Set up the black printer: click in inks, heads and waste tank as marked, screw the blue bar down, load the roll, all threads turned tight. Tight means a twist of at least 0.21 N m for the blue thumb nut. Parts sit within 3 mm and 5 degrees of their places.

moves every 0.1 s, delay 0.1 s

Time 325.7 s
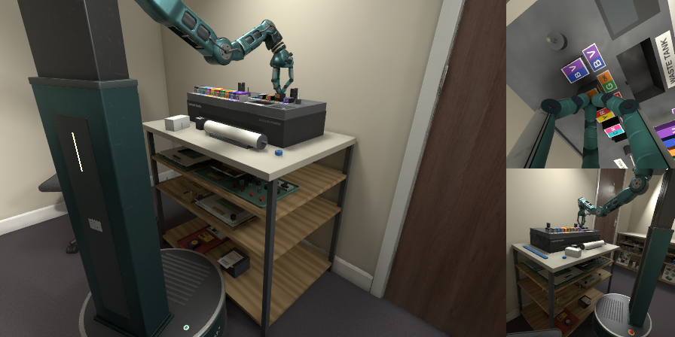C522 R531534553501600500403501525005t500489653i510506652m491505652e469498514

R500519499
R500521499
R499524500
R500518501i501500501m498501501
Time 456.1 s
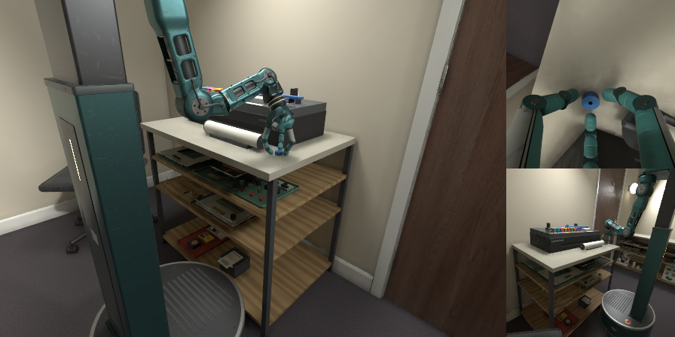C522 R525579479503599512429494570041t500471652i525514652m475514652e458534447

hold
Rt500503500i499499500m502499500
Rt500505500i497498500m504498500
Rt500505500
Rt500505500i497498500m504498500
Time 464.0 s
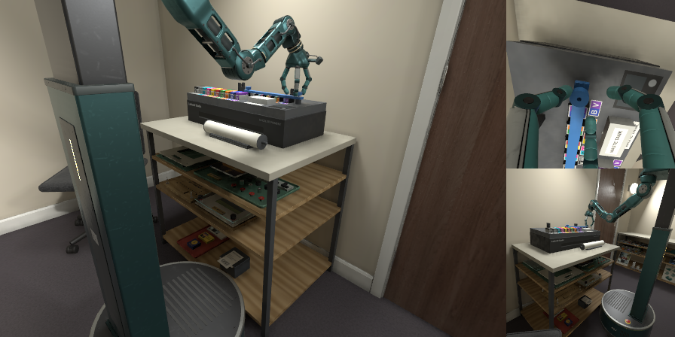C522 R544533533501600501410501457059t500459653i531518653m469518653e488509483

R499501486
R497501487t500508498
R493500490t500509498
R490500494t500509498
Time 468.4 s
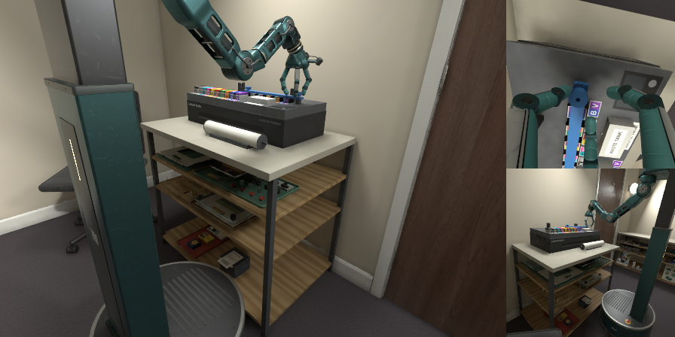C522 R544534533500600500410500457058t500460653i531518653m469518653e488508484

R499500488t500506499
R499500485t500507499
R496500486t500509499
R492500490
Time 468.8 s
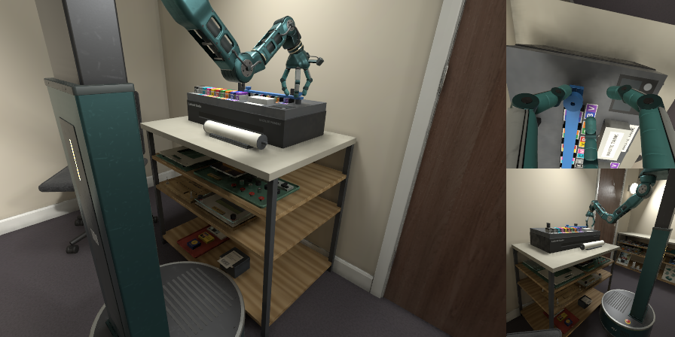C522 R544534529500600500410501457058t500460653i531518653m469518653e487511481

R489500494t500508498
R487500499
R486500503
R487500507
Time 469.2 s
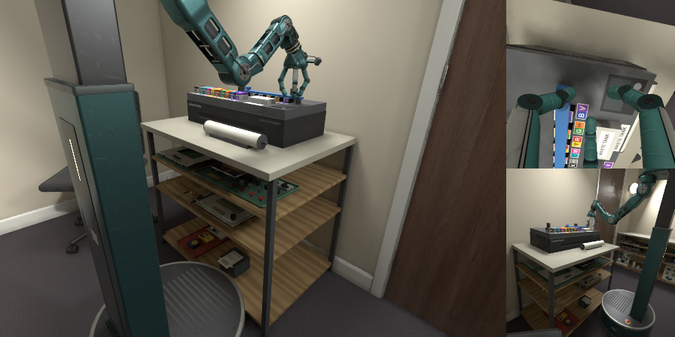C522 R540534527500600500409500458053t500468651i531518653m469518653e485513480

R488500511t500499501
R492500514t500497501
R496500516t500495501
R501500515t500493501
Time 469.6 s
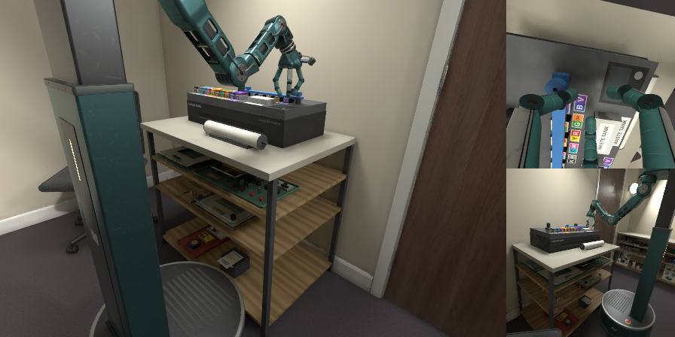C522 R536534531500600500410500457051t500471651i531518653m469518653e483512483

R505501513t500492502
R509501510t500492502
R511500507t500491502
R512501501
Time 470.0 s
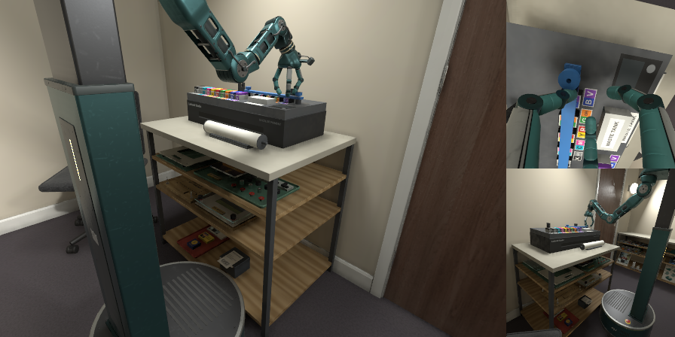C522 R538534536500600500410500457055t500464652i531518653m469518653e485509485

R512500496t500494501
R511500492t500497501
R511500488t500499500
R508500485t500502500
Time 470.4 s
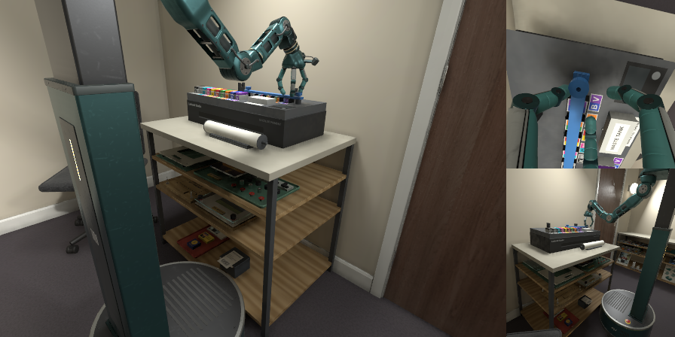C522 R542534535500600500410500457060t500458654i531518653m469518653e487509484

R505500484t500504499
R501500485t500506499
R497500487t500508499
R493500491t500507499
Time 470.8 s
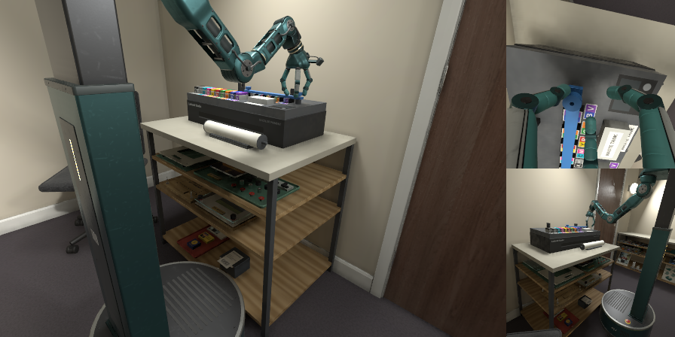C522 R544534529500600500410500457059t500458653i531518653m469518653e487511481

R491501495t500508499
R488500499
R486500502t500506499
R486500507
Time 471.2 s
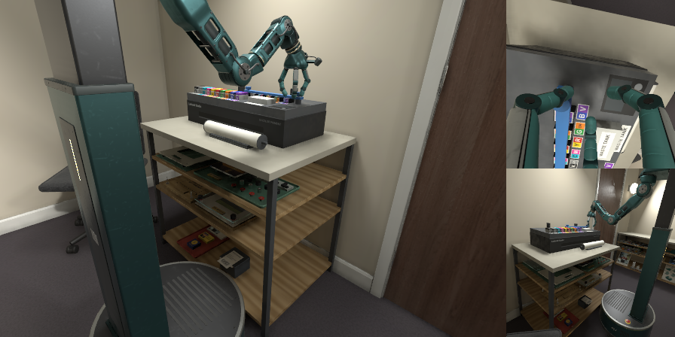C522 R540534527500600500409500458055t500464653i531518653m469518653e485513480

R487500512t500502499
R491500515
R495501517t500496500
R501501516t500495501
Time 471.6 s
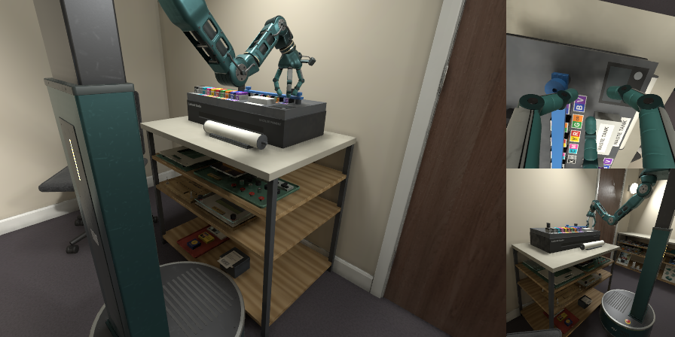C522 R536534531500600500409500457051t500470651i531518653m469518653e483512482

R506500513t500493501
R509500509t500493502
R511500506t500492502
R512501501t500493502
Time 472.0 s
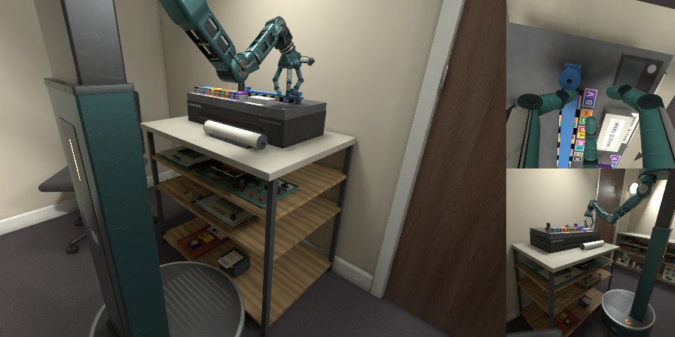C522 R537534536500600500410500457054t500467652i531518653m469518653e485509485

R512500497t500495501
R511500492
R511500487
R509500484
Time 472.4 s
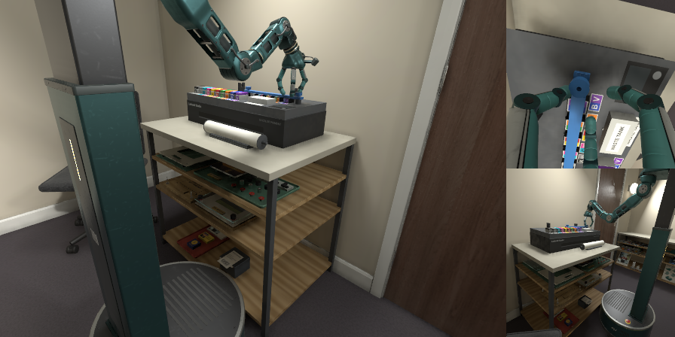C522 R542534535500600501410500457060t500458653i531518653m469518653e487509484

R505500483t500504500
R501500484t500506499
R497500487t500507499
R493500491t500507499
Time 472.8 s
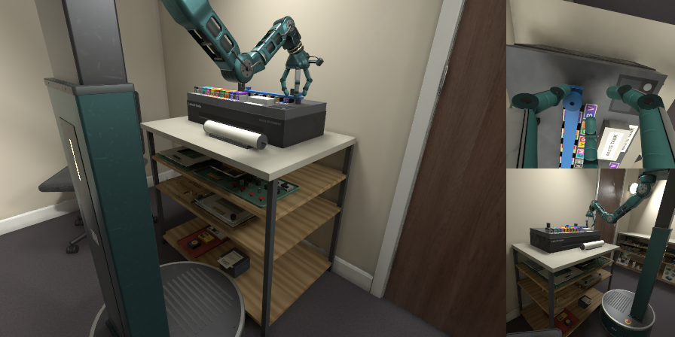C522 R544534529500600501410500457059t500459653i531518653m469518653e487511481

R491501494t500507499
R488500499t500506499
R486500502t500506498
R486500507
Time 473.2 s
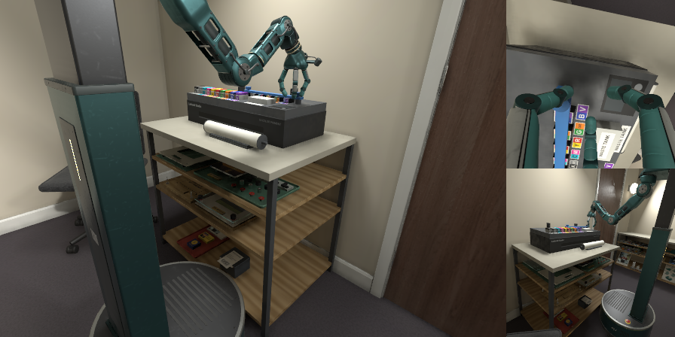C522 R540535527500600500409500458055t500465652i531518653m469518653e485513480

R487500512
R491500515t500499500
R496501517t500497501
R502501516t500495502
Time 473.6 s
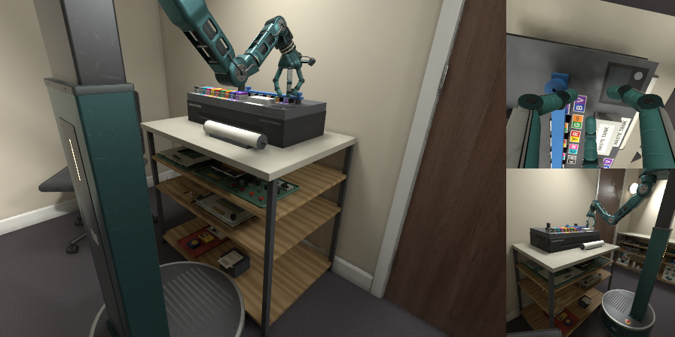C522 R536534531500600500409500457052t500470650i531518653m469518653e483513482

R505501513t500494502
R509500509t500493502
R511500506t500492502
R513500501t500492502
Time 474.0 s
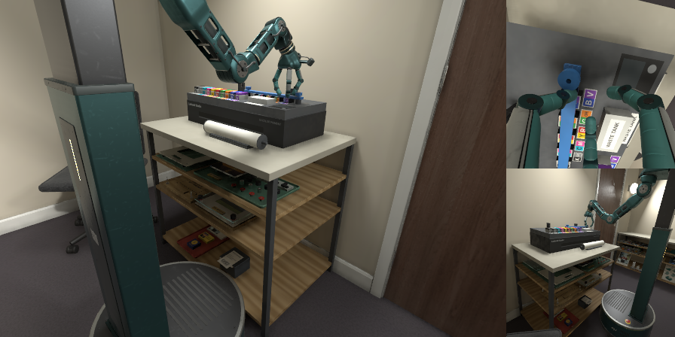C522 R538535536500600500410500457054t500466652i531518653m469518653e485510485

R513500497t500493501
R513500492
R513500489
R509500491t500501500
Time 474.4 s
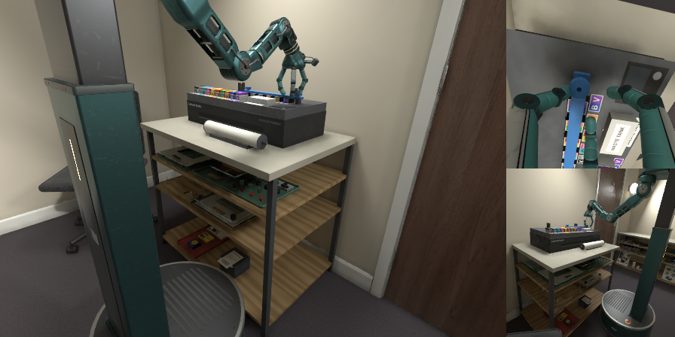C522 R542535535500600500410500457059t500458653i531518653m469518653e487509484

Rt500503500
Rt500504500
Rt500505500
R500500499t500505499
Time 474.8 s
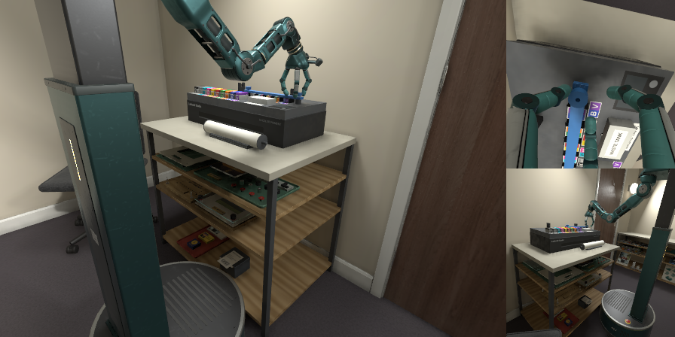C522 R544535533500600500410500457059t500459654i531518653m469518653e488509484

R500500493t500506499
R499500488
R498500485t500507498
R496500487t500508498
